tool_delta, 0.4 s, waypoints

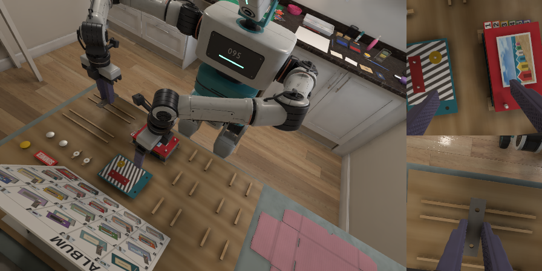R -247 612 581, 0 100 1, 88 1 -48, 23. L -47 598 352, -14 99 8, 48 0 88, 112. Camera 684, 18 78 59, 97 -23 0

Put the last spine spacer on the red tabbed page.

R494597493499500500477 L498417518500520499500
